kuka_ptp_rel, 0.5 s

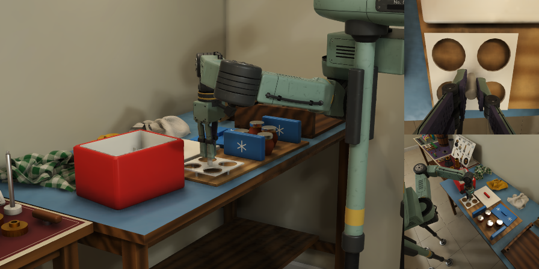R joints -85 103 85 126 -103 -86 -48, 583 135 69, 0 0 -100, 13 -99 0, 13. Torso joints 607. Base. Camera -694 1450 596, 68 -69 -25, -71 -70 -2

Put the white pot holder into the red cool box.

PTP_REL {A1 -0.18, A2 0.83, A3 -2.22, A4 -0.57, A5 -1.97, A6 -1.38, A7 0.32}
GRIP(9.3)
